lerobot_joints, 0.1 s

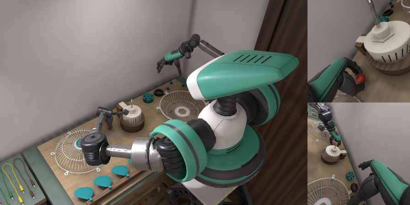R joints 52 55 -35 99 76 -76 -10, 528 -243 277, 0 1 -100, 77 64 1, 96, tips 15 -12 123, 24 105 124, 6 106 125, -10 40 66, -22 39 60. L joints 70 35 -93 73 64 -34 19, 589 118 43, 0 0 -100, -87 50 0, 25, tips 15 -26 124, 24 -66 125, 6 -67 125, -10 -41 62, -21 -40 55. Torso joints 351. Base. Camera -349 637 1159, 56 -49 -67, -64 -77 4
{"right_j1.pos": 51.8, "right_j2.pos": 54.5, "right_j3.pos": -34.7, "right_j4.pos": 99.1, "right_j5.pos": 76.4, "right_j6.pos": -75.7, "right_j7.pos": -9.7, "right_grip.pos": 100, "right_thumb_x.pos": 15.1, "right_thumb_y.pos": -12.3, "right_thumb_z.pos": 123.0, "right_index_x.pos": 23.7, "right_index_y.pos": 105.4, "right_index_z.pos": 124.3, "right_middle_x.pos": 6.1, "right_middle_y.pos": 106.3, "right_middle_z.pos": 125.3, "right_ring_x.pos": -10.2, "right_ring_y.pos": 40.5, "right_ring_z.pos": 65.9, "right_little_x.pos": -21.6, "right_little_y.pos": 39.1, "right_little_z.pos": 59.8, "left_j1.pos": 69.9, "left_j2.pos": 35.0, "left_j3.pos": -93.1, "left_j4.pos": 73.5, "left_j5.pos": 64.4, "left_j6.pos": -34.1, "left_j7.pos": 19.4, "left_grip.pos": 26, "left_thumb_x.pos": 14.9, "left_thumb_y.pos": -26.3, "left_thumb_z.pos": 124.1, "left_index_x.pos": 23.5, "left_index_y.pos": -66.1, "left_index_z.pos": 125.2, "left_middle_x.pos": 6.5, "left_middle_y.pos": -66.9, "left_middle_z.pos": 125.3, "left_ring_x.pos": -9.7, "left_ring_y.pos": -40.5, "left_ring_z.pos": 61.5, "left_little_x.pos": -20.6, "left_little_y.pos": -39.5, "left_little_z.pos": 55.3, "t1.pos": 350.9, "forward.pos": 0.0, "left.pos": 0.0, "turn_left.pos": 0.0}

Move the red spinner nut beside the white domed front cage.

{"right_j1.pos": 51.8, "right_j2.pos": 54.6, "right_j3.pos": -34.7, "right_j4.pos": 99.2, "right_j5.pos": 76.4, "right_j6.pos": -75.7, "right_j7.pos": -9.6, "right_grip.pos": 100, "right_thumb_x.pos": 14.9, "right_thumb_y.pos": -12.0, "right_thumb_z.pos": 123.1, "right_index_x.pos": 23.7, "right_index_y.pos": 105.4, "right_index_z.pos": 124.3, "right_middle_x.pos": 5.4, "right_middle_y.pos": 106.3, "right_middle_z.pos": 125.3, "right_ring_x.pos": -10.2, "right_ring_y.pos": 40.6, "right_ring_z.pos": 65.8, "right_little_x.pos": -21.1, "right_little_y.pos": 38.9, "right_little_z.pos": 59.7, "left_j1.pos": 69.6, "left_j2.pos": 43.2, "left_j3.pos": -92.7, "left_j4.pos": 87.5, "left_j5.pos": 56.8, "left_j6.pos": -37.0, "left_j7.pos": 27.9, "left_grip.pos": 11, "left_thumb_x.pos": 15.9, "left_thumb_y.pos": -39.3, "left_thumb_z.pos": 121.1, "left_index_x.pos": 22.7, "left_index_y.pos": -60.7, "left_index_z.pos": 123.5, "left_middle_x.pos": 6.3, "left_middle_y.pos": -60.3, "left_middle_z.pos": 123.2, "left_ring_x.pos": -9.7, "left_ring_y.pos": -40.5, "left_ring_z.pos": 58.5, "left_little_x.pos": -20.6, "left_little_y.pos": -39.5, "left_little_z.pos": 53.3, "t1.pos": 350.9, "forward.pos": 0.0, "left.pos": -0.1, "turn_left.pos": 0.0}
